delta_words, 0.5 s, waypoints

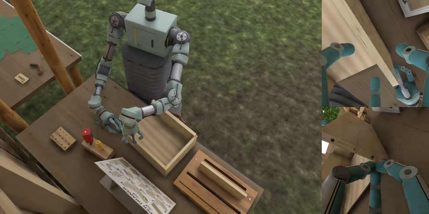R -242 1337 633, 72 17 -68, -13 99 11, 1, tips 0 -7 145, 7 4 146, -8 5 146. L -139 1217 540, 0 100 0, -68 0 -73, 73, tips 0 44 147, 38 -22 146, -39 -22 147. Base. Camera 2141, 2 86 52, 100 -2 0

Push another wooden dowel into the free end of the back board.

R right 0 close 1t499506497i490496494m511495494 L right 4 down 98 away 3 tipaway 0 close 40t500478500i482511500m519511500
